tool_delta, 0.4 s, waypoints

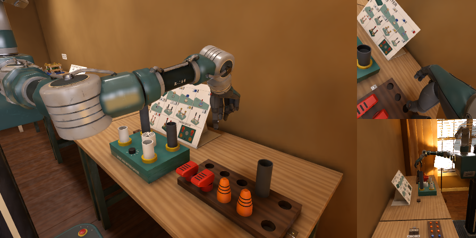R 120 266 627, 0 100 0, 45 0 89, 63, tips 15 8 124, 23 86 126, 7 85 125, -10 40 66, -21 39 60. Base. Camera 498, -2 37 93, 100 5 0

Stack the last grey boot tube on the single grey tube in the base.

R352457558500500541500t500500500i500500500m500500500r500500499l500500500 B500500500
